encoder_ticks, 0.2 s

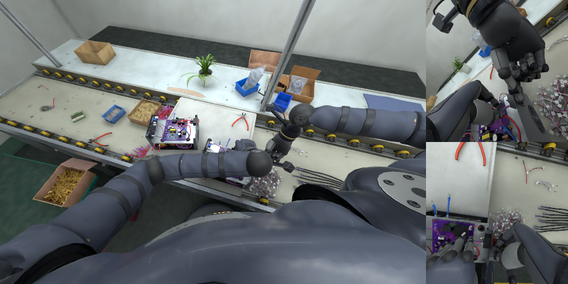R joints 62 82 -90 127 91 -68 101, 290 -251 201, -43 72 -54, 24 -49 -84, 0, tips 11 44 122, 19 52 126, 6 44 68, -10 42 60, -21 40 55. L joints 46 -13 -91 99 9 -103 72, 327 -196 184, 5 10 -99, -93 38 -1, 0, tips 16 -39 125, 16 -53 126, 7 -43 65, -10 -41 58, -21 -40 53. Torso joints 760. Base. Head -13 60. Camera 115 -16 730, 49 -11 -86, -23 -97 0
2751,2984,1029,3487,3084,1280,3197,0,11,44,122,19,52,126,6,44,68,-10,42,60,-21,40,55,2570,1903,1016,3174,2149,876,2871,0,16,-39,125,16,-53,126,7,-43,65,-10,-41,58,-21,-40,53,760,0,0,2048,1899,2727

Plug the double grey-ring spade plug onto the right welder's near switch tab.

2751,2984,1029,3488,3085,1279,3197,0,13,45,122,19,50,125,6,44,67,-10,42,60,-21,40,54,2577,1898,1011,3172,2157,875,2879,0,16,-48,122,17,-45,123,7,-44,65,-10,-41,57,-21,-41,52,759,0,0,2048,1899,2726
